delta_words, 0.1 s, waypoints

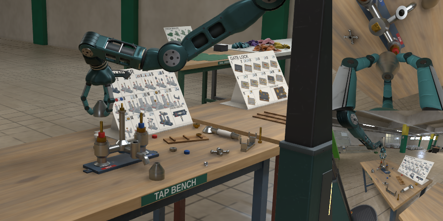R -217 406 1662, -1 100 0, -28 0 -96, 44, tips 0 -30 152, 26 15 152, -27 16 152. Base. Camera 1465, 0 24 97, 100 -1 0

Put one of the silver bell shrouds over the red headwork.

R right 4 down 6 near 24 tipaway 0 close 15t500514494i483491493m519491493 B500500500
